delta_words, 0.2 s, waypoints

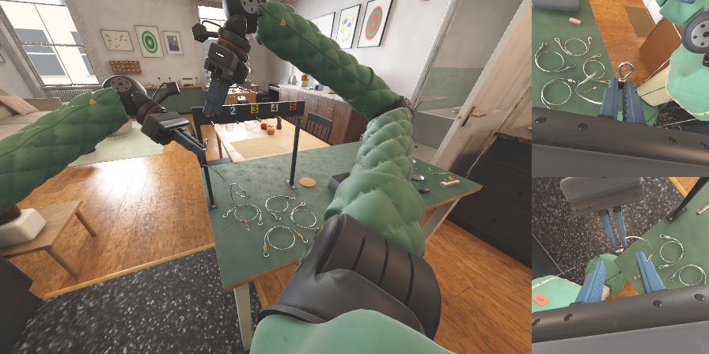R -123 96 447, -40 91 -13, 9 18 98, 44. L -167 194 429, 79 58 -18, -10 -16 -98, 8. Camera 553, 1 54 84, 100 -1 0

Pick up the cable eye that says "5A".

R left 10 down 23 near 10 tipaway 0 L left 2 up 2 near 2 tipnear 2 ccw 1 tipright 3 close 8
